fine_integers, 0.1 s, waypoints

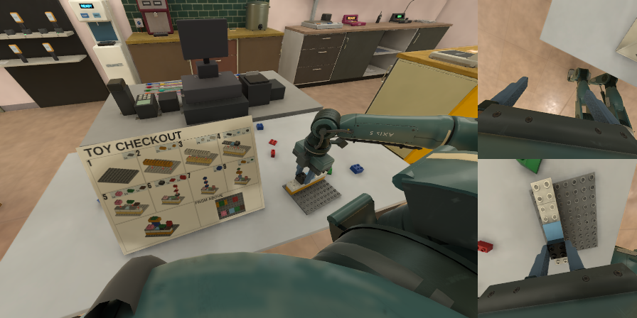R 312 -403 66, 0 0 -100, -100 2 0, 30. L 261 400 247, 0 0 -100, 0 -100 0, 110. Base. Head -29 45. Camera 101 -39 505, 62 -34 -70, -48 -88 0
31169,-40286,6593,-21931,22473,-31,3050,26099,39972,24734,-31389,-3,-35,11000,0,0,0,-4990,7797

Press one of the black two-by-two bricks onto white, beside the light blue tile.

31190,-40267,4623,-21931,22482,-28,0,26094,39981,24794,-31418,-1,1,11000,3,14,2,-4971,7794
